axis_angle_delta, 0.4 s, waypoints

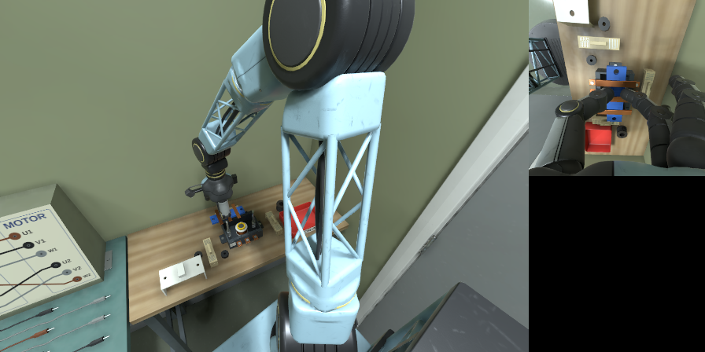R 526 -38 1010, 1 1 -100, 98 -19 1, 10, tips 0 -17 176, 30 95 176, 0 16 179, -30 94 176. Camera 8 153 1648, 61 -44 -66, -59 -81 0

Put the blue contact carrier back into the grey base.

position: -1.1 -4.5 -0.7; rotation: -0.96 -0.27 -0.08 0.7; gripper: 0.0; thumb: 0.0 3.7 -2.3; index: 0.0 0.0 0.0; middle: 0.0 -5.5 -4.1; ring: 0.0 0.0 0.0
